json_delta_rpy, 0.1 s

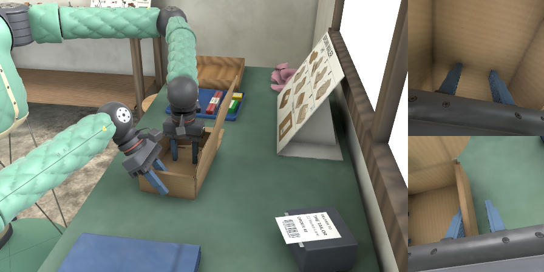R 754 -136 43, 58 0 -82, 0 -100 0, 33. L 752 35 15, 0 -1 -100, -100 1 0, 49. Base. Camera 1055 -878 650, -22 83 -51, 97 25 -1

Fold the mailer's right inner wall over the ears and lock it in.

{"right": {"position": {"x": -0.1, "y": 1.9, "z": -2.3}, "rotation": {"roll": 0.0, "pitch": -0.1, "yaw": -0.2}, "grip": 0.24}, "left": {"position": {"x": -0.4, "y": 0.1, "z": 0.4}}}
